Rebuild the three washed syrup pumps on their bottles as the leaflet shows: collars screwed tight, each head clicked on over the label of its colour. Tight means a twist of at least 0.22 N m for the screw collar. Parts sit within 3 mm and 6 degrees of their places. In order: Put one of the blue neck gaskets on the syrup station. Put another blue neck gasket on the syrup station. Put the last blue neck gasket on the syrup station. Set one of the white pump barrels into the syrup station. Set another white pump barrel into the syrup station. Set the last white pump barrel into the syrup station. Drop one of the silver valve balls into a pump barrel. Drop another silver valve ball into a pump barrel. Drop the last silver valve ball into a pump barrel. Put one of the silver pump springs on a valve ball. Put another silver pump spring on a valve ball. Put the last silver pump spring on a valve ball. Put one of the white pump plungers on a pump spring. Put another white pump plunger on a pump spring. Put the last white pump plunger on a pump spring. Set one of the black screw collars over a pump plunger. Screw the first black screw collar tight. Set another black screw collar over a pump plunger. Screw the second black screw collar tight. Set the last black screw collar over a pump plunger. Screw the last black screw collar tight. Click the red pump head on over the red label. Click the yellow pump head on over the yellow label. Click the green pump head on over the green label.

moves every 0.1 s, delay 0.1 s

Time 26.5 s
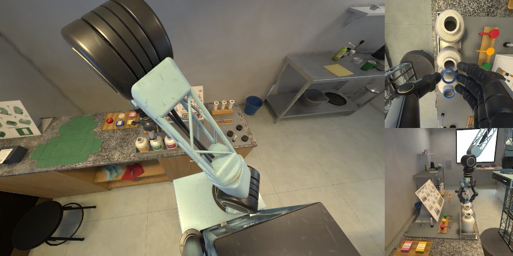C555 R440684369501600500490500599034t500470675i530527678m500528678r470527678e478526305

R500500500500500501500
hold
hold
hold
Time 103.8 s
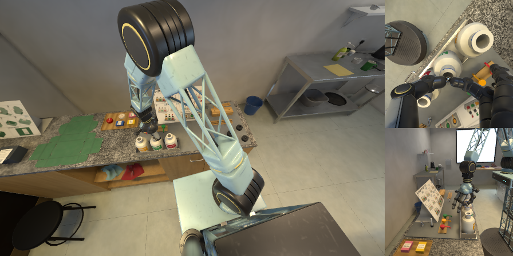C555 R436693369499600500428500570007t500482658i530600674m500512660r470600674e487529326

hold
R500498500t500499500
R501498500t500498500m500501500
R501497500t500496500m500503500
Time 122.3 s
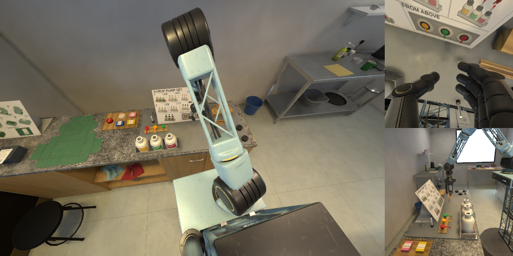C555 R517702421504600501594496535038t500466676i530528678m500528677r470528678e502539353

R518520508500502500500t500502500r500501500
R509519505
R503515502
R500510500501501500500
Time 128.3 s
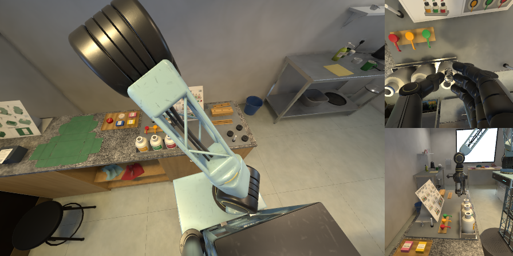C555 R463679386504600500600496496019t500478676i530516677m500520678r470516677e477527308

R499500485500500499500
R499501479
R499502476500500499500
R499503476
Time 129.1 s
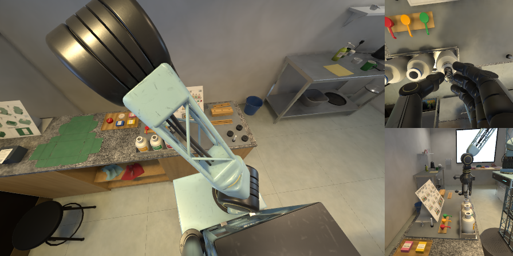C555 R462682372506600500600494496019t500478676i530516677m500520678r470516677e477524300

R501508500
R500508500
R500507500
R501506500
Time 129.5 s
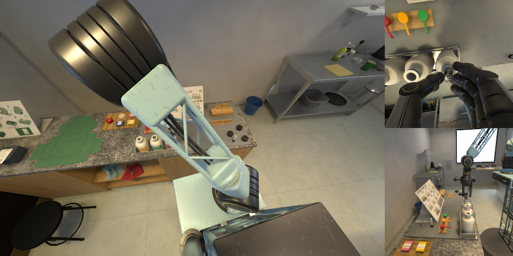C555 R462685372506600500600494496019t500478676i530516677m500520678r470516677e476526302

R501503500
hold
hold
R500501500t500502499m500498499
R500502500t500499500m500499500
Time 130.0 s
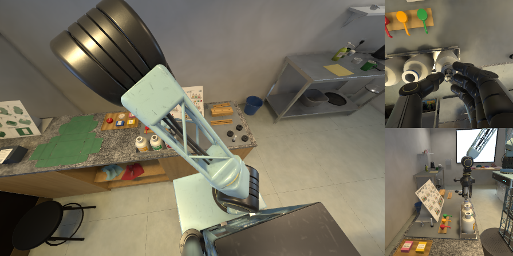C555 R462686372506600500600494496019t500478676i530516677m500520678r470516677e475527302

R500502500i500501500m500501500r500501500
R501502500t500499500
Rt500499500i500502500m500501500r500502500
R500500500t500498500i500502500m500502500r500502500
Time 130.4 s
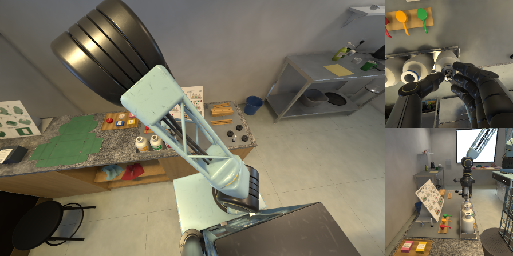C555 R462687372506600500600494496021t500477676i530517677m500522678r470517677e474527303

R500495500t500495500i500506500m500505500r500506500
R499489501t500492500i500510501m500508500r500510501
R491485507499494500500i500510501m500506500r500510501
R481485515498487500500
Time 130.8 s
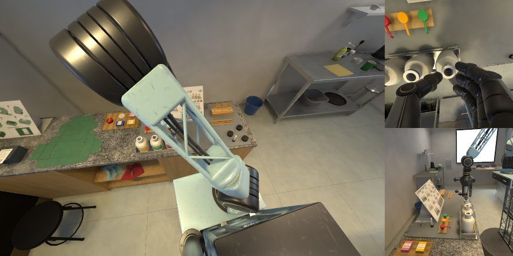C555 R461684372506600500600494497032t500472676i530524678m500527678r470524678e475526302

R468487525496481500500
R460490532495478500500
R455492536495477500500r500501500
R454493538495477500500
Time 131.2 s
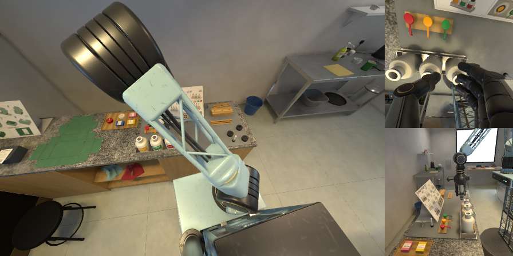C555 R447679383507600496597494525037t500469676i530529678m500529678r470528678e473529307

R454494540496478500500
R455496541496478500500
R455498542496478499500
R456500543497478499500
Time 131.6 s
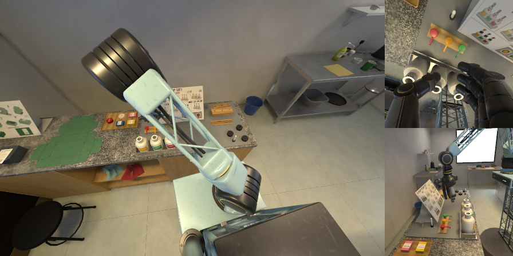C555 R428677400511599492583495556037t500469676i530529678m500529678r470529678e466540319

R459503542497479499500
R462504541498480499500
R467506540498481499500
R470508538498481499500
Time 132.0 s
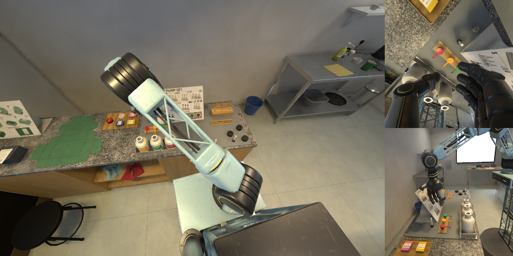C555 R411677417516598492562496578037t500469676i530529678m500529678r470529678e459558334

R475511537499482499500
R480513534500484499500
R485514532500485499500
R488515531499485499500
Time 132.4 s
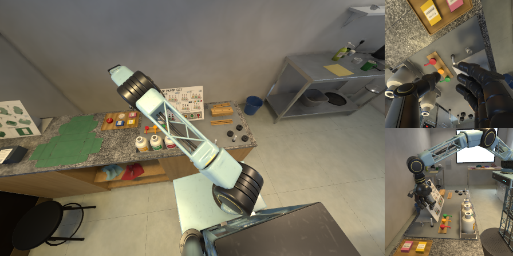C555 R401682432521598495540497592037t500469676i530529678m500529678r470529678e455579347

R494520531500485498500
R500526531500486498500
R505528530500486498500e511552526
R513531527500488499500
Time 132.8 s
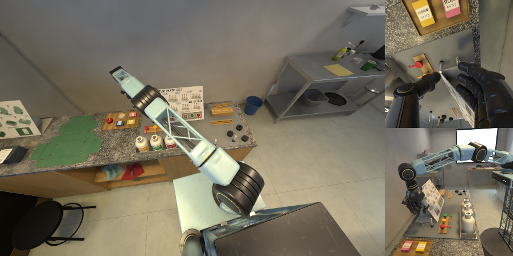C555 R399690445525597498519497598037t500469676i530529678m500529678r470529678e456602358

R519531523500492499500
R517527514501496500500
R512522509
R507515504
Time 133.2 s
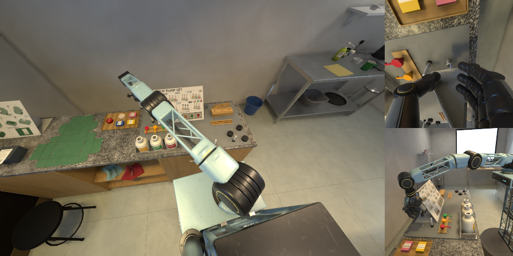C555 R406703453526597501509497600037t500469676i530529678m500529678r470529678e460614365

R503511501
hold
R500502500
hold
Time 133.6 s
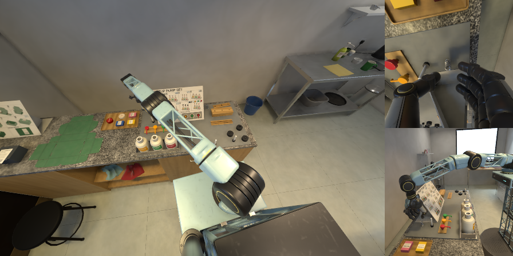C555 R407707454525597501509496600037t500469676i530529678m500529678r470529678e460615365

R501500500
hold
hold
hold
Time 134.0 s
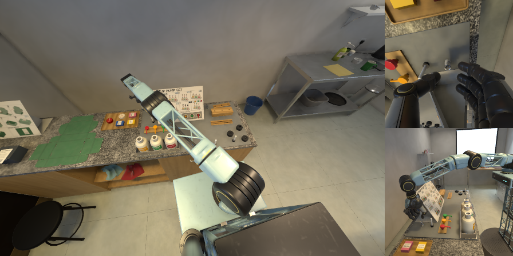C555 R407707454525597502509496600037t500469676i530529678m500529678r470529678e460614365

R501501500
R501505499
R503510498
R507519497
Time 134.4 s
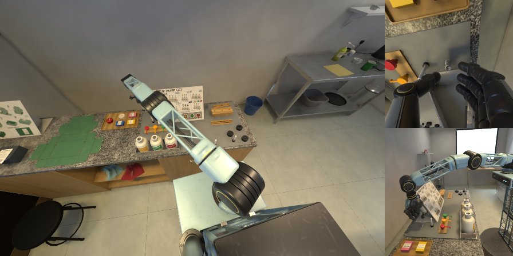C555 R407708454525597502509496600037t500469676i530529678m500529678r470529678e460614365

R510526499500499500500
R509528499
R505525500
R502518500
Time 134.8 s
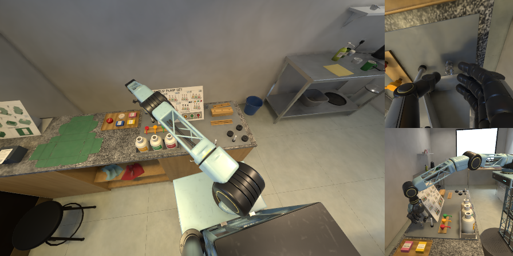C555 R410719453526597501508496600037t500469676i530529678m500529678r470529678e460615365

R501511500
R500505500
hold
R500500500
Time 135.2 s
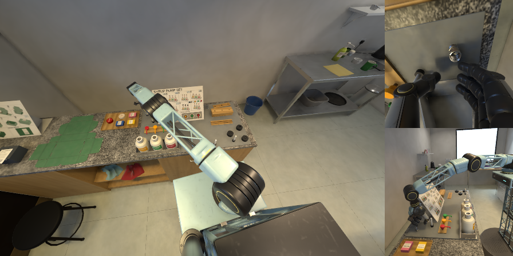C555 R411723453526597502508496600037t500469676i530529678m500529678r470529678e460619366

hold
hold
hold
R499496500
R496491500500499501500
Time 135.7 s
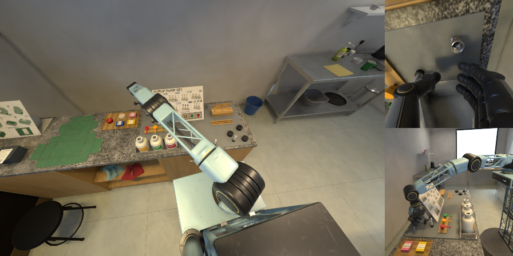C555 R411723453526597502508496600037t500469676i530529678m500529678r470529678e460619366

R491483501500497503500
R486477502500495506500
R478472505500492509500
R472472506500490512500
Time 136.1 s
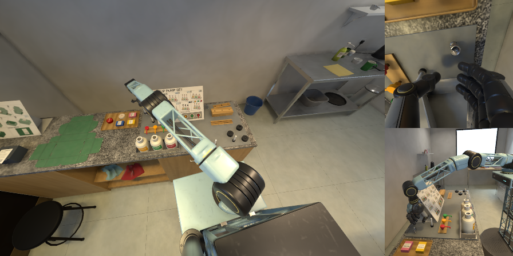C555 R406715454520598503503496600037t500469676i530529678m500529678r470529678e460614365

R470479507500489513500
R474489506499489512500
R483503505499492509500
R491513503499496506500
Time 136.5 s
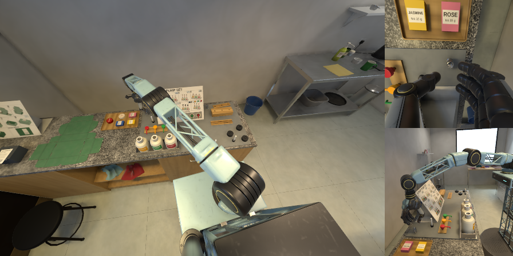C555 R394708457503600504488496599037t500469676i530529678m500529678r470529678e462610367

R497515501
R499510500
R500504500
hold
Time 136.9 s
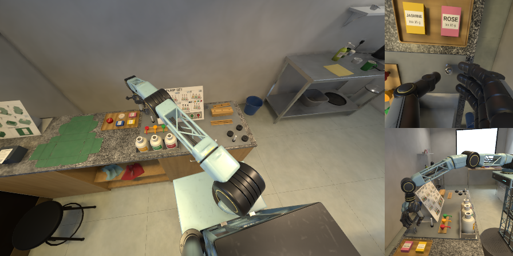C555 R392713457499600503486496599037t500469676i530529678m500529678r470529678e463614368

hold
R500500500
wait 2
R500503500500503500500
R501508500501506500500
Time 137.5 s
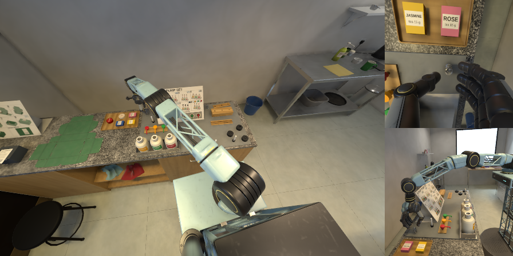C555 R392713457499600504487496599037t500469676i530529678m500529678r470529678e463614368

R501517500500506500500
R501521500500504500500
R501520501
R500512501
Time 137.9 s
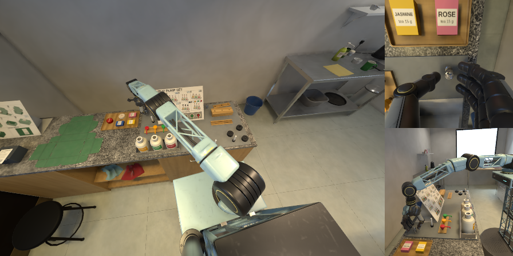C555 R393720457499600504494496600037t500469676i530529678m500529678r470529678e463618368

R500506500
hold
hold
hold
Rt500504500i500496500m500496500r500496500
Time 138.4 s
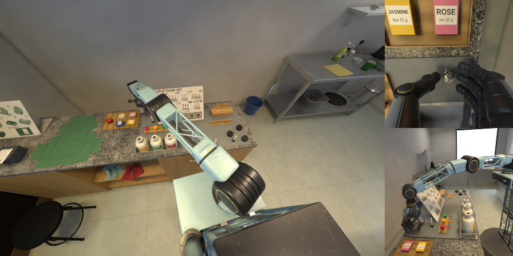C555 R392723458499600504494496600037t500469676i530529678m500529678r470529678e463622369

Rt500507500i500493500m500492500r500493500
Rt500510500i500489500m500489500r500490500
Ri500493500m500493500r500493500
Rt500504499i500498499m500498499r500498499
Rt500505498i500498499m500497499r500498499
